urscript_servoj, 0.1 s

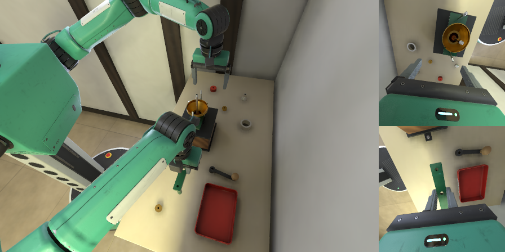R joints 103 35 -100 94 -80 86 -19, 622 -164 958, 0 0 -100, 97 -23 0, 23. L joints 114 21 -108 69 114 -90 121, 703 133 1058, 0 1 -100, -97 24 0, 102. Torso joints 556. Base. Camera 688 -379 1474, -9 60 -80, 100 7 -6
servoj([1.7974, 0.6140, -1.7525, 1.6393, -1.3940, 1.5064, -0.3326]) # right
rq_move(201) # right
servoj([1.9888, 0.3717, -1.8917, 1.2117, 1.9818, -1.5655, 2.1064]) # left
rq_move(19) # left
set_torso([0.556])
set_base([0.000, 0.000, 0.0000])

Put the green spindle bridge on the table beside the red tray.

servoj([1.7441, 0.6764, -1.7884, 1.6747, -1.4511, 1.4474, -0.3589]) # right
rq_move(255) # right
servoj([2.0363, 0.3460, -1.8688, 1.2711, 2.0228, -1.5862, 2.1925]) # left
set_torso([0.555])
